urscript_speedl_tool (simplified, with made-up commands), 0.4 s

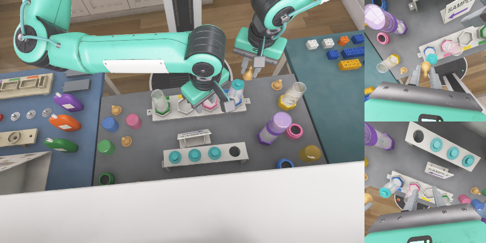R 18 496 260, 1 100 1, -79 1 -61, 38. L 152 485 356, -1 100 -1, -89 0 45, 24. Base. Camera 672, -9 92 39, 100 9 0

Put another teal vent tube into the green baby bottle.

right: speedl(in_tool([0.151, 0.197, 0.028, -0.01, 0.00, 0.07]), a=5)
right: rq_move(167)
left: speedl(in_tool([0.028, 0.043, 0.017, 0.00, 0.00, -0.24]), a=5)
left: rq_move(201)
set_base([0.000, 0.000, 0.000])
